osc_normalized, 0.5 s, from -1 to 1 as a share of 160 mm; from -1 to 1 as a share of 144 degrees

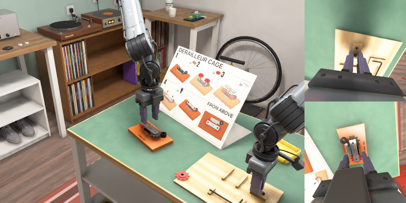R 345 -9 932, 0 0 -100, 100 9 0, 42. L 216 416 876, 0 0 -100, 96 27 0, 16. Base. Camera 830 819 1539, -45 -75 -49, -86 51 0

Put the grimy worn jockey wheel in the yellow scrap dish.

[-0.006, 0.003, -0.188, 0.000, 0.000, 0.003, 0.29, -0.003, -0.001, 0.135, 0.000, 0.000, 0.000, 0.66, 0.000, 0.000, 0.000]
